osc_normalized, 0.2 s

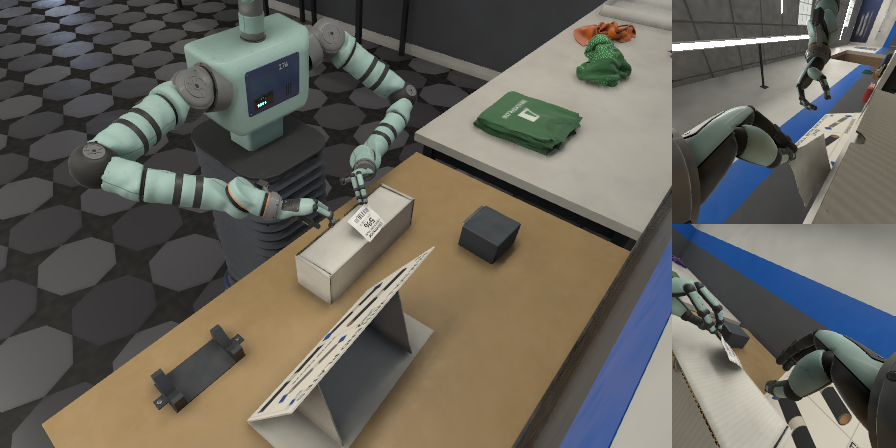R 465 -186 994, 34 47 -82, 73 42 54, 26, tips 13 20 105, 18 59 105, 3 59 105. L 454 -36 962, 72 -59 -37, -7 48 -88, 0, tips 10 -34 104, 17 -37 104, 3 -40 105. Base. Camera 1009 -699 1705, -51 52 -69, 72 69 -1

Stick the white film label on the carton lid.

[-0.002, -0.001, 0.001, 0.000, 0.000, 0.000, 0.35, 0.000, 0.000, 0.000, 0.000, 0.000, 0.000, 0.000, 0.000, 0.000, -0.049, -0.005, -0.045, 0.097, -0.041, -0.026, 1.00, 0.000, 0.000, 0.000, 0.000, 0.000, 0.000, 0.000, 0.000, 0.000, 0.000, 0.000, 0.000]
